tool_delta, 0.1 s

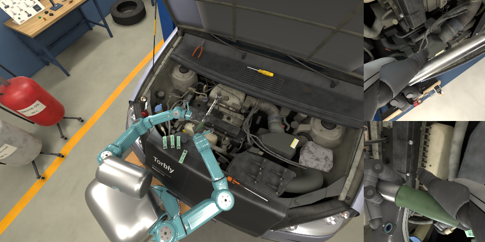R 5 970 506, -40 5 91, 17 98 2, 0, tips 70 93 78, 22 46 77, 5 43 70. L 125 908 520, 81 -55 -19, -52 -83 22, 0, tips 64 -96 79, 22 -43 69, 5 -42 62. Base. Camera 2006, -6 88 48, 100 7 0

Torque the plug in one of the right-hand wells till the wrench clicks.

R499499502500498501500t495502501i500500494m501500493 L499501501499500500500t500500502i501500494m500498494 B500500500
